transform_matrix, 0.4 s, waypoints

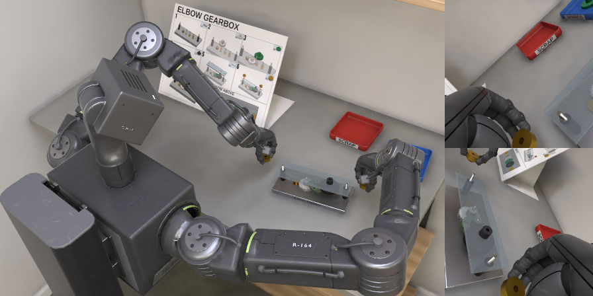R 529 -300 936, -1 1 -100, 55 83 0, 18, tips 13 24 104, 20 55 105, 4 54 106, -8 36 47, -18 36 43. L 459 -42 933, 1 -1 -100, -99 -12 -1, 18, tips 13 -24 104, 20 -55 105, 5 -55 105, -9 -35 47, -18 -35 43. Base. Camera -303 -671 1909, 51 52 -69, 66 -75 -8
right matrix: -0.833 0.553 -0.007 0.529 0.552 0.833 0.010 -0.300 0.011 0.005 -1.000 0.936; gripper: 0.018; thumb: 0.013 0.024 0.104; index: 0.020 0.055 0.105; middle: 0.004 0.054 0.106; ring: -0.008 0.036 0.047; little: -0.018 0.036 0.043
left matrix: 0.119 -0.993 0.008 0.459 -0.993 -0.119 -0.009 -0.042 0.010 -0.007 -1.000 0.933; gripper: 0.018; thumb: 0.013 -0.024 0.104; index: 0.020 -0.055 0.105; middle: 0.005 -0.055 0.105; ring: -0.009 -0.035 0.047; little: -0.018 -0.035 0.043
base: 0.000 0.000 0.000

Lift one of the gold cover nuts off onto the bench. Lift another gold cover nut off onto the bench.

right matrix: -0.652 0.759 -0.002 0.533 0.759 0.652 0.009 -0.313 0.008 0.004 -1.000 0.906; gripper: 0.003; thumb: 0.015 0.043 0.098; index: 0.018 0.044 0.102; middle: 0.005 0.045 0.101; little: -0.018 0.035 0.043
left matrix: 0.022 -1.000 0.006 0.457 -1.000 -0.022 -0.006 -0.032 0.006 -0.006 -1.000 0.889; gripper: 0.003; thumb: 0.014 -0.045 0.097; index: 0.018 -0.046 0.102; middle: 0.005 -0.046 0.101
